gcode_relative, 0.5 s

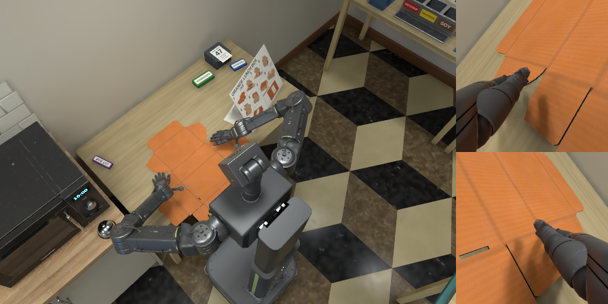R 446 -256 802, -7 -3 -100, 91 42 -8, 25, tips 47 87 62, 23 121 81, 4 127 87, -14 122 82, -34 104 71. L 479 122 801, -3 1 -100, -93 37 3, 26, tips 46 -87 62, 22 -121 81, 4 -130 84, -15 -122 82, -33 -102 74. Base. Camera -252 384 2437, 36 -33 -87, -71 -71 -2

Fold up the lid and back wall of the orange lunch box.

T1 G91 G1 X-120.7 Y53.0 Z5.8 A0.7 B-1.3 C21.8 S25.6
T1 M100 (middle) -0.3 1.6 -2.2
T2 G91 G1 X59.3 Y36.1 Z-16.3 A-5.0 B-11.4 C-14.7 S25.3
T2 M100 (little) 0.8 2.2 2.0
